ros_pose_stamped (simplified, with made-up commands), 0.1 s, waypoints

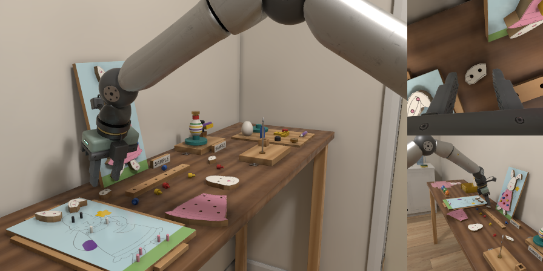R 753 71 850, 36 -10 -93, -27 -96 0, 43. Camera 160 632 1129, 50 -84 -23, -86 -51 -1
pose: {position: {x: 0.7534, y: 0.0711, z: 0.8495}, orientation: {x: 0.972, y: -0.136, z: 0.189, w: 0.025}}
gripper: {position: 0.0432}

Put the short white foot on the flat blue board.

pose: {position: {x: 0.7576, y: 0.0700, z: 0.8315}, orientation: {x: 0.972, y: -0.139, z: 0.188, w: 0.026}}
